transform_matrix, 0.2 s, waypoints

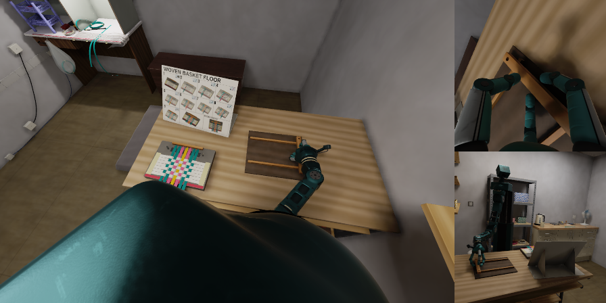R 660 94 42, 60 32 -73, -55 -51 -67, 41, tips 0 -28 153, 25 14 153, -25 14 152. Base. Head 44 58. Camera 79 48 766, 38 37 -85, 70 -71 0
matrix: 0.584 -0.545 0.602 0.660 -0.801 -0.509 0.315 0.094 0.134 -0.666 -0.734 0.042; gripper: 0.041; thumb: 0.000 -0.028 0.153; index: 0.025 0.014 0.153; middle: -0.025 0.014 0.152
base: 0.000 0.000 0.000
head: 0.776 1.016

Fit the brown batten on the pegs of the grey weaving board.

matrix: 0.584 -0.546 0.601 0.660 -0.801 -0.509 0.315 0.094 0.134 -0.665 -0.735 0.042; gripper: 0.036; thumb: 0.000 -0.024 0.153; index: 0.022 0.012 0.153; middle: -0.023 0.013 0.152
